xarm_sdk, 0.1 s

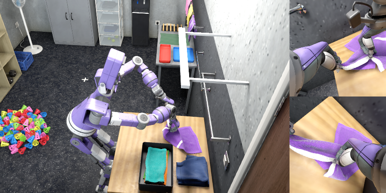R 582 76 814, -39 -6 -92, 92 -4 -39, 0, tips 19 43 124, 20 59 123, 7 53 127, -13 51 121. L 566 223 871, 9 -26 -96, -100 -1 -9, 0, tips 15 -37 126, 22 -53 126, 9 -51 126, -13 -47 122. Base. Camera 473 -1353 2391, -6 75 -66, 100 10 2
right.set_servo_cartesian([582.0, 76.0, 814.4, -157.0, 4.1, 89.5])
right.set_gripper_position(0)
right.move_thumb(19.0, 42.6, 123.9)
right.move_index(20.4, 58.8, 123.4)
right.move_middle(7.4, 53.2, 126.9)
right.move_ring(-12.6, 51.0, 121.2)
left.set_servo_cartesian([565.6, 222.5, 870.6, -174.8, -15.0, -90.9])
left.set_gripper_position(0)
left.move_thumb(15.4, -37.4, 125.5)
left.move_index(21.6, -53.2, 126.2)
left.move_middle(8.6, -51.3, 126.2)
left.move_ring(-12.8, -47.1, 121.9)
base.move(0.0, 0.0, 0.0)

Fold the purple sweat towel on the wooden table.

right.set_servo_cartesian([584.9, 80.5, 811.5, -158.0, 3.9, 89.4])
right.move_thumb(19.9, 75.7, 104.8)
right.move_index(19.7, 44.1, 117.4)
right.move_middle(4.8, 38.2, 118.7)
right.move_ring(-12.6, 51.5, 121.2)
left.set_servo_cartesian([568.3, 226.7, 869.3, -174.8, -15.0, -90.8])
left.move_thumb(19.6, -78.1, 104.6)
left.move_index(19.0, -30.6, 115.1)
left.move_middle(5.2, -38.3, 119.8)
left.move_ring(-12.7, -46.9, 121.8)
base.move(-0.2, -0.2, 0.0)
